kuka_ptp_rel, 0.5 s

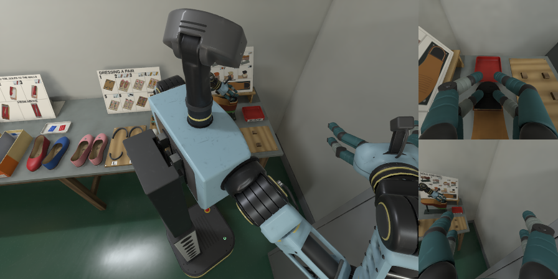R joints 27 60 57 140 112 -98 91, 295 -277 677, 80 53 -29, 60 -72 34, 112, tips 19 -66 131, 19 66 131, -19 66 131, -19 -66 131. L joints 0 50 1 79 -90 45 -143, 551 439 191, 72 -34 -61, -43 -90 0, 17, tips 19 17 131, 19 -17 131, -19 -16 131, -19 16 131. Torso joints 866. Base. Camera -118 -312 975, 33 53 -78, 84 -54 0

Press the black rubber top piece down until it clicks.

R: PTP_REL {A1 0.10, A2 -0.07, A3 0.27, A4 -0.06, A5 0.20, A6 -0.25, A7 0.01}
L: PTP_REL {A1 -1.67, A2 2.11, A3 1.08, A4 3.58, A5 -0.43, A6 0.13, A7 3.59}
L: GRIP(57.8)
L: SET_thumb({thumb_x 0.0, thumb_y 21.2, thumb_z 0.0})
L: SET_index({index_x 0.0, index_y -20.8, index_z 0.0})
L: SET_middle({middle_x 0.0, middle_y -29.2, middle_z -1.3})
L: SET_ring({ring_x 0.0, ring_y 29.5, ring_z -1.3})
